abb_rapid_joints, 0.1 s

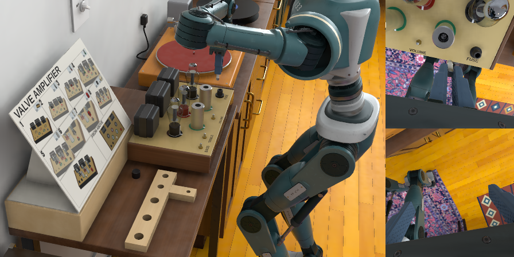R joints 50 117 -33 131 -64 94 -157, 243 -409 1072, 0 0 -100, 0 -100 0, 110. L joints 106 37 -103 126 99 -80 98, 335 104 966, -1 0 -100, 19 -98 0, 9. Torso joints 381. Base. Camera -240 1680 1848, 32 -77 -55, -91 -41 4
T_ROB_R: MoveAbsJ [49.8,116.6,-32.8,130.5,-64.3,93.7,-156.6], vmax, fine, tool0;
T_ROB_R: g_MoveTo 110.0;
T_ROB_L: MoveAbsJ [105.9,36.6,-102.9,125.9,98.8,-80.2,98.1], vmax, fine, tool0;
T_ROB_L: g_MoveTo 8.6;
Set_torso [381.4];
Set_base [0.0,0.0,0.0];

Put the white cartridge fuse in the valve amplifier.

T_ROB_L: MoveAbsJ [102.0,27.2,-103.5,119.6,95.6,-77.7,101.6], vmax, fine, tool0;
T_ROB_L: g_MoveTo 0.0;
Set_base [-0.3,0.1,0.0];
